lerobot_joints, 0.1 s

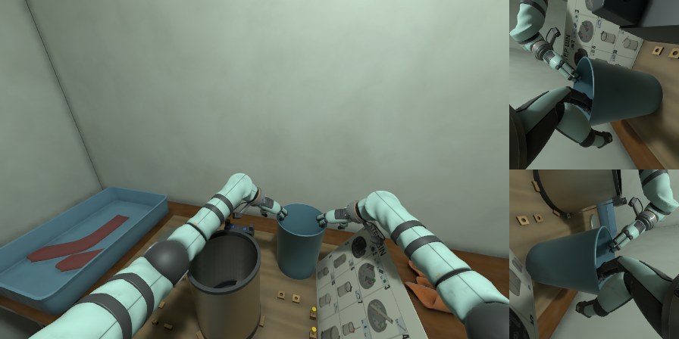R joints 67 22 -33 45 95 -68 -66, 679 -85 1032, 51 0 -86, 0 100 0, 44, tips 13 11 105, 18 68 105, 4 68 105. L joints 64 20 -19 45 88 -77 -67, 679 115 1032, 50 0 -86, 0 100 0, 44, tips 13 -11 105, 17 -67 105, 4 -68 105. Torso joints 345. Base. Camera 104 24 1508, 87 24 -44, 26 -96 -1
{"right_j1.pos": 67.1, "right_j2.pos": 22.0, "right_j3.pos": -33.3, "right_j4.pos": 44.9, "right_j5.pos": 95.4, "right_j6.pos": -67.9, "right_j7.pos": -65.5, "right_grip.pos": 55, "right_thumb_x.pos": 12.6, "right_thumb_y.pos": 11.1, "right_thumb_z.pos": 104.6, "right_index_x.pos": 17.5, "right_index_y.pos": 67.9, "right_index_z.pos": 105.3, "right_middle_x.pos": 3.7, "right_middle_y.pos": 67.7, "right_middle_z.pos": 105.0, "left_j1.pos": 64.0, "left_j2.pos": 19.9, "left_j3.pos": -18.6, "left_j4.pos": 45.1, "left_j5.pos": 88.0, "left_j6.pos": -77.0, "left_j7.pos": -66.7, "left_grip.pos": 54, "left_thumb_x.pos": 12.8, "left_thumb_y.pos": -11.2, "left_thumb_z.pos": 104.5, "left_index_x.pos": 17.4, "left_index_y.pos": -67.1, "left_index_z.pos": 105.4, "left_middle_x.pos": 3.5, "left_middle_y.pos": -67.7, "left_middle_z.pos": 105.3, "t1.pos": 345.4, "forward.pos": 0.0, "left.pos": 0.0, "turn_left.pos": 0.0}

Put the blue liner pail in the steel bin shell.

{"right_j1.pos": 67.1, "right_j2.pos": 22.0, "right_j3.pos": -33.2, "right_j4.pos": 44.9, "right_j5.pos": 95.4, "right_j6.pos": -67.9, "right_j7.pos": -65.5, "right_grip.pos": 46, "right_thumb_x.pos": 12.6, "right_thumb_y.pos": 16.6, "right_thumb_z.pos": 104.6, "right_index_x.pos": 17.5, "right_index_y.pos": 62.4, "right_index_z.pos": 105.3, "right_middle_x.pos": 3.7, "right_middle_y.pos": 62.7, "right_middle_z.pos": 105.0, "left_j1.pos": 64.0, "left_j2.pos": 19.9, "left_j3.pos": -18.6, "left_j4.pos": 45.0, "left_j5.pos": 88.0, "left_j6.pos": -77.0, "left_j7.pos": -66.7, "left_grip.pos": 46, "left_thumb_x.pos": 12.8, "left_thumb_y.pos": -16.7, "left_thumb_z.pos": 104.5, "left_index_x.pos": 17.4, "left_index_y.pos": -63.1, "left_index_z.pos": 105.4, "left_middle_x.pos": 3.6, "left_middle_y.pos": -62.2, "left_middle_z.pos": 105.3, "t1.pos": 345.4, "forward.pos": 0.1, "left.pos": -0.1, "turn_left.pos": 0.0}
